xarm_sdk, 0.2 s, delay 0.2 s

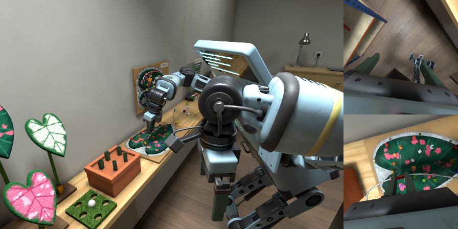R 585 -132 914, 23 -12 -97, -49 -87 -1, 21. L 407 439 1081, 0 0 -100, 0 -100 0, 110. Base. Camera 502 732 1390, -4 -91 -41, -100 4 0
right.set_servo_cartesian([585.2, -131.6, 914.3, -179.7, -15.1, -29.4])
right.set_gripper_position(159)
left.set_servo_cartesian([406.5, 439.0, 1080.6, 180.0, 0.0, 0.1])
left.set_gripper_position(850)
base.move(0.0, 0.0, 0.0)

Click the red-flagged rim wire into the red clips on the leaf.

right.set_servo_cartesian([636.0, -219.6, 907.5, -179.9, -14.9, -40.1])
right.set_gripper_position(0)
left.set_servo_cartesian([406.5, 439.2, 1080.5, 180.0, 0.0, 0.1])
base.move(0.0, 0.1, 0.0)
